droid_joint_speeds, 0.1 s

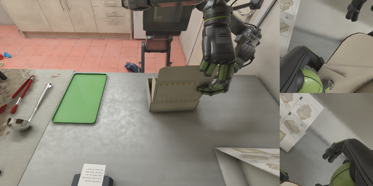R joints 106 -7 -85 40 72 -76 44, 651 59 305, 1 0 -100, 100 7 1, 55, tips 15 12 124, 24 82 126, 6 82 125, -10 40 66, -21 39 60. L joints 59 44 -56 94 77 -37 68, 595 85 190, 4 -89 -45, -99 -9 9, 1, tips 15 -35 123, 21 -51 124, 6 -51 125, -10 -43 56, -22 -41 51. Torso joints 379. Base. Camera 952 -154 588, -63 0 -77, -1 100 1

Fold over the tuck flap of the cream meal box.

[0.01, 0.10, -0.02, 0.26, -0.04, -0.07, 0.20, 0.43, 0.000, 0.000, 0.000, 0.000, 0.000, 0.000, 0.000, 0.000, 0.000, 0.000, 0.000, 0.000, 0.000, 0.000, 0.000, 0.00, 0.00, 0.00, 0.00, 0.00, 0.00, 0.00, 1.00, 0.000, 0.000, 0.000, 0.000, 0.000, 0.000, 0.000, 0.000, 0.000, 0.000, 0.000, 0.000, 0.000, 0.000, 0.000, 0.000, 0.000, 0.000, 0.00]
